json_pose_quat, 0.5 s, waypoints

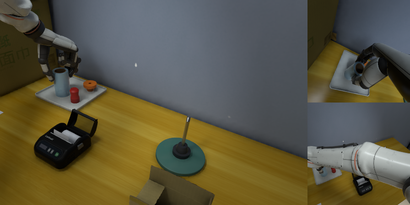R 575 522 841, -1 0 -100, 99 17 -1, 49, tips 22 32 176, 33 103 177, 9 103 177, -14 58 81, -31 59 74. Camera 260 -281 1262, 61 58 -54, 73 -68 10
{"arm": {"position": [0.575, 0.522, 0.841], "rotation": [0.004, -0.646, -0.763, 0.003], "gripper": 0.049, "thumb": [0.022, 0.032, 0.176], "index": [0.033, 0.103, 0.177], "middle": [0.009, 0.103, 0.177], "ring": [-0.014, 0.058, 0.081], "little": [-0.031, 0.059, 0.074]}}

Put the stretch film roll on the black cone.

{"arm": {"position": [0.579, 0.505, 0.919], "rotation": [0.003, -0.650, -0.760, 0.001], "gripper": 0.035, "thumb": [0.024, 0.060, 0.169], "index": [0.032, 0.088, 0.174], "middle": [0.008, 0.089, 0.173], "ring": [-0.014, 0.060, 0.079], "little": [-0.030, 0.059, 0.072]}}
